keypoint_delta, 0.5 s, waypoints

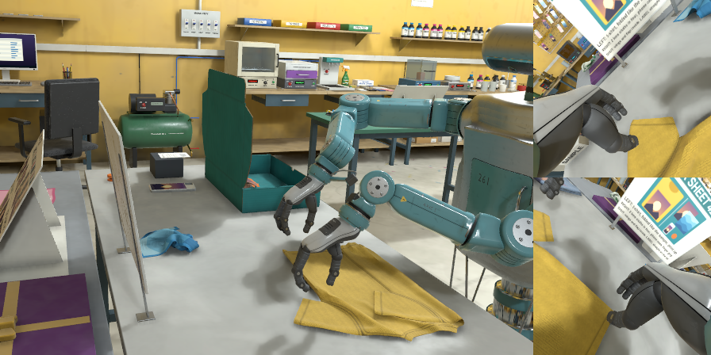R 101 484 1265, 0 100 -1, -94 -1 -35, 37, tips 15 21 124, 21 73 125, 4 73 125. L 126 484 976, 0 100 1, 94 0 34, 43, tips 15 -18 124, 21 -76 126, 4 -76 125. Base. Camera 568, 1 27 96, 100 -5 0

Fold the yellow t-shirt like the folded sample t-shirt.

R496516502504500502495500499t500500500i500500500m500500500 L495517497495499498506499502t500498500i500504500m500503500 B500500500
